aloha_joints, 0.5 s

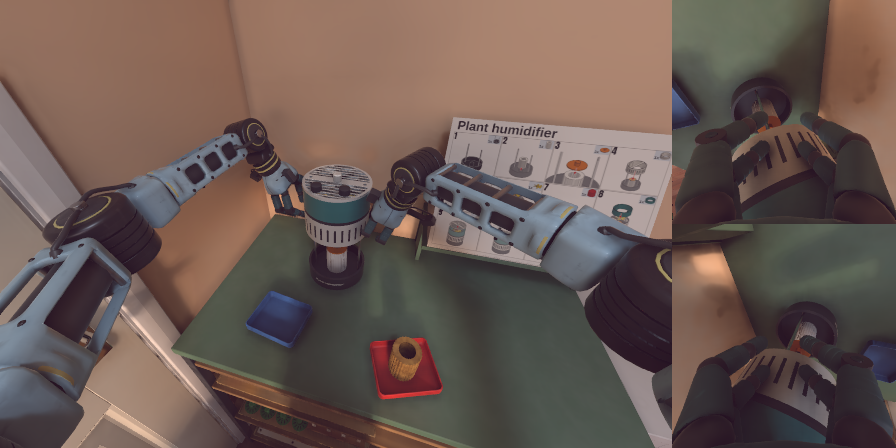R joints 95 3 -96 56 -89 61 59, 636 70 1020, 36 30 -88, -93 13 -34, 32, tips 19 -24 131, 19 24 131, -19 24 131, -19 -24 131. L joints 87 38 -78 50 -79 76 -3, 666 272 1022, 26 -39 -89, 93 -15 34, 32, tips 18 24 131, 19 -24 131, -19 -24 131, -19 24 131. Torso joints 712. Base. Head 16 39. Camera 139 26 1423, 75 22 -63, 28 -96 0
[1.510, 0.670, -1.355, 0.870, -1.377, 1.333, -0.059, 0.29, 0.018, 0.024, 0.131, 0.019, -0.024, 0.131, -0.019, -0.024, 0.131, -0.019, 0.024, 0.131, 1.665, 0.047, -1.680, 0.972, -1.561, 1.058, 1.029, 0.29, 0.019, -0.024, 0.131, 0.019, 0.024, 0.131, -0.019, 0.024, 0.131, -0.019, -0.024, 0.131, 0.712, 0.000, 0.000, 0.000, 0.281, 0.675]

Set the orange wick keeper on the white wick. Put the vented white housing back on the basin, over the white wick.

[1.384, 0.660, -1.360, 0.875, -1.374, 1.205, -0.087, 0.29, 0.018, 0.025, 0.131, 0.019, -0.025, 0.131, -0.019, -0.018, 0.130, -0.019, 0.022, 0.131, 1.551, 0.018, -1.733, 0.938, -1.621, 0.935, 1.051, 0.29, 0.019, -0.024, 0.131, 0.019, 0.024, 0.131, -0.019, 0.016, 0.129, -0.019, -0.017, 0.129, 0.712, 0.000, 0.000, 0.000, 0.281, 0.675]
